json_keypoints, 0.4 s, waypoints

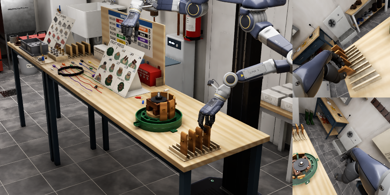R 500 -211 433, 0 0 -100, 86 50 0, 28, tips 15 17 125, 15 77 125, 6 44 74, -10 40 66, -21 39 60. L 418 294 121, -1 0 -100, -100 0 1, 20, tips 15 -29 125, 23 -64 125, 6 -64 126, -10 -40 66, -21 -39 60. Base. Camera 1618 1647 979, -50 -78 -37, -84 54 -1
{"right": {"points": [500.4, -210.4, 552.8, 479.3, -223.0, 432.9, 521.0, -198.6, 432.8], "thumb": [15.1, 17.0, 124.5], "index": [14.8, 76.8, 125.0], "middle": [6.0, 43.7, 74.4], "ring": [-9.8, 40.4, 65.8], "little": [-21.5, 39.2, 59.8]}, "left": {"points": [418.6, 294.7, 240.9, 397.8, 294.4, 121.1, 438.0, 294.3, 120.8], "thumb": [15.0, -29.1, 124.6], "index": [23.4, -64.4, 125.2], "middle": [6.1, -64.2, 125.8], "ring": [-9.8, -40.3, 66.3], "little": [-20.9, -38.8, 59.8]}, "base": [0.0, 0.0, 0.000]}

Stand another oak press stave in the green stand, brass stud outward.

{"right": {"points": [500.2, -210.2, 552.9, 479.2, -222.8, 433.0, 520.6, -198.4, 432.9], "thumb": [14.9, 16.8, 124.5], "index": [14.5, 76.4, 125.0], "middle": [5.9, 43.3, 74.7], "ring": [-9.8, 40.4, 65.9], "little": [-21.3, 39.2, 59.9]}, "left": {"points": [418.6, 294.5, 241.4, 404.2, 294.2, 121.5, 431.6, 294.1, 121.4], "thumb": [15.1, -36.1, 124.6], "index": [23.4, -58.5, 125.3], "middle": [6.0, -57.0, 124.9], "ring": [-9.9, -40.6, 65.8], "little": [-20.6, -38.7, 59.9]}, "base": [0.0, 0.1, 0.000]}
